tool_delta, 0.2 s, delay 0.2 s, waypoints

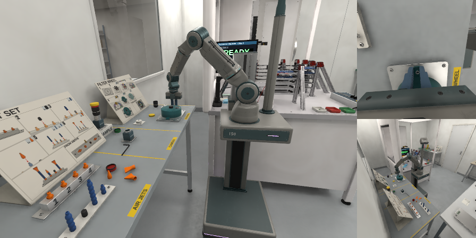R -47 388 1257, 0 100 0, 97 0 -24, 14. Base. Camera 420, -2 35 93, 100 5 0

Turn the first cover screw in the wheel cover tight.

R491504499500501500499
